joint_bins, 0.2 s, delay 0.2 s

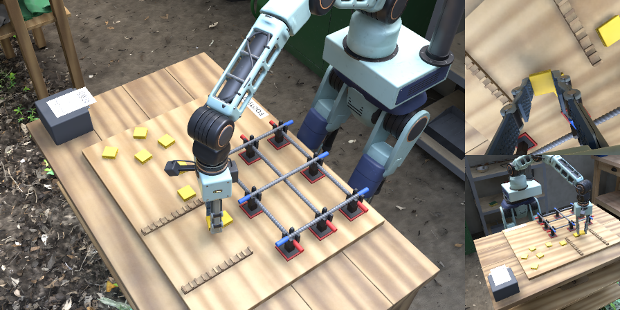R joints -11 58 8 61 -8 61 40, 655 167 923, 0 0 -100, -36 -93 0, 33. Torso joints 405. Base. Camera 1027 765 1893, -39 -55 -73, -82 57 0

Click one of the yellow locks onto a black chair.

119 116 133 143 126 125 124 0 128 128 128 128
